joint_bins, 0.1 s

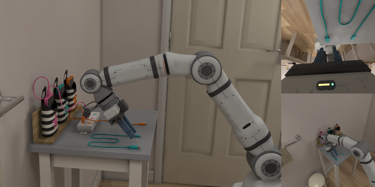R joints -20 31 74 1 113 2, 500 166 909, -58 -20 -79, 32 -95 0, 30. Torso joints 252. Base. Camera 48 1290 1409, 34 -90 -28, -93 -36 3

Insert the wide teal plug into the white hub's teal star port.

128 130 128 128 128 128 69 128 128 128 128
